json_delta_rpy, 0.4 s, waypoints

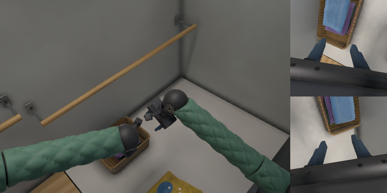R 792 148 232, 38 38 -84, 73 43 53, 60. L 718 293 229, 52 14 -84, -73 -44 -52, 60. Base. Camera 130 243 1037, 71 -9 -70, -21 -97 -10

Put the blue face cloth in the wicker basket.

{"right": {"position": {"x": -9.9, "y": -40.0, "z": 32.2}, "rotation": {"roll": -2.5, "pitch": -1.8, "yaw": -1.8}, "grip": 0.63}, "left": {"position": {"x": -32.3, "y": 8.1, "z": 31.3}, "rotation": {"roll": 3.0, "pitch": 1.4, "yaw": 1.9}, "grip": 0.63}}
